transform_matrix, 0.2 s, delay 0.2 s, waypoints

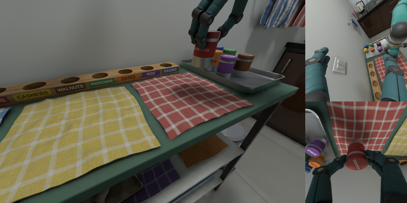R 399 -290 145, 35 2 -94, -6 100 0, 40, tips 0 -29 145, 12 28 147, -12 29 147. L 467 -160 499, 25 -87 -43, -78 8 -62, 126, tips 0 75 145, 12 -74 147, -12 -74 147. Base. Head -26 34. Camera 181 -39 175, 75 -37 -55, -44 -90 0
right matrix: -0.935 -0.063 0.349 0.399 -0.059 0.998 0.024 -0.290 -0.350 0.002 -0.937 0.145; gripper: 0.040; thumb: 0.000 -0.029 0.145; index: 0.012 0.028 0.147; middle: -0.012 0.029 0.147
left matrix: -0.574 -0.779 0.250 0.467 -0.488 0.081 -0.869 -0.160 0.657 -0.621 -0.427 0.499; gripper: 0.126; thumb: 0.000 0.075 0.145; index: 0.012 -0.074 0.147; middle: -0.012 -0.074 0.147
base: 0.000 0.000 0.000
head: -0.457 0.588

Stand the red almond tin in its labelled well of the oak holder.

right matrix: -0.923 -0.170 0.344 0.426 -0.160 0.985 0.059 -0.214 -0.349 0.000 -0.937 0.145; gripper: 0.026; thumb: 0.000 -0.012 0.140; index: 0.012 0.015 0.143; middle: -0.012 0.015 0.143
left matrix: -0.575 -0.780 0.249 0.468 -0.487 0.081 -0.870 -0.161 0.658 -0.621 -0.426 0.499
